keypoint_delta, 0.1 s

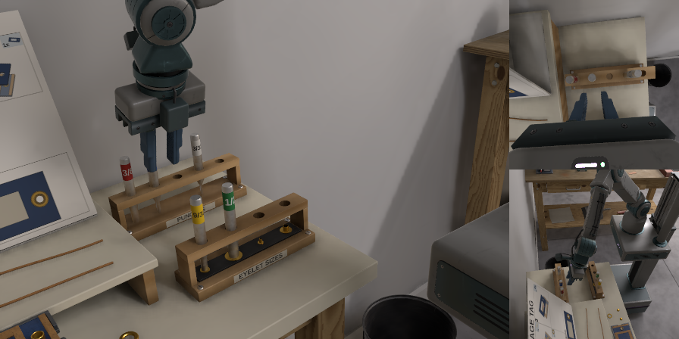R -154 324 701, -17 96 22, 80 0 60, 26. Camera 448, -3 45 89, 100 6 0

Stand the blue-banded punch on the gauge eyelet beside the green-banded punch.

R496503506500500500500500500
